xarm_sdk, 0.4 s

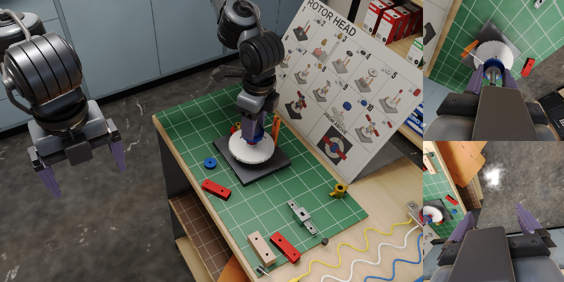R 313 -168 1127, 0 0 -100, 0 -100 0, 94. L 233 210 968, 0 0 -100, 49 -87 0, 44. Base. Camera 728 -167 1619, -58 31 -75, 48 88 0
right.set_servo_cartesian([313.0, -168.1, 1127.0, -180.0, 0.0, 0.0])
right.set_gripper_position(850)
left.set_servo_cartesian([232.7, 209.7, 967.6, -179.8, 0.1, 29.6])
left.set_gripper_position(398)
base.move(0.0, 0.0, 0.0)

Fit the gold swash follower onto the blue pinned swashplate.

right.set_servo_cartesian([313.1, -168.1, 1127.0, -180.0, 0.0, 0.0])
left.set_servo_cartesian([276.0, 237.9, 971.7, -179.8, 0.1, 43.1])
left.set_gripper_position(344)
base.move(0.0, 0.2, 0.0)
